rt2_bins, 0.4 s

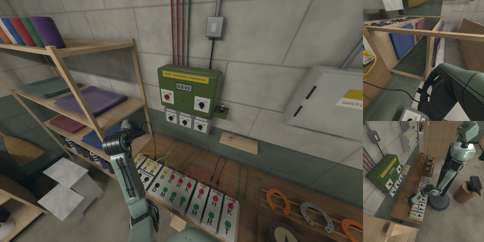R 511 -425 371, -11 -85 -52, 99 -13 1, 0, tips 22 46 129, 25 70 132, 8 54 76, -13 52 68. Base. Head -62 38. Camera 71 -75 839, 37 -70 -62, -88 -47 0

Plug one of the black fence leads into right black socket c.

0 124 135 191 97 133 124 255 128 128 128 128 128 128 128 128 128 128 128 128 128 128 128 128 128
